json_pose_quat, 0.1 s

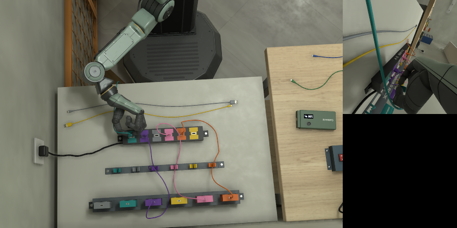R 612 -185 921, 94 -4 -34, 0 100 -10, 1, tips 22 40 130, 25 67 131, 8 54 77, -13 51 68. Base. Camera 807 -53 2269, -20 1 -98, 5 100 0
{"arm": {"position": [0.612, -0.185, 0.921], "rotation": [0.574, -0.026, 0.817, -0.042], "gripper": 0.001, "thumb": [0.022, 0.040, 0.130], "index": [0.025, 0.067, 0.131], "middle": [0.008, 0.054, 0.077], "ring": [-0.013, 0.051, 0.068]}, "base": [0.000, 0.000, 0.000]}

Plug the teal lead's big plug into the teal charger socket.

{"arm": {"position": [0.613, -0.186, 0.926], "gripper": 0.000, "thumb": [0.023, 0.047, 0.127], "index": [0.026, 0.061, 0.128], "middle": [0.008, 0.054, 0.076], "ring": [-0.014, 0.051, 0.068]}}
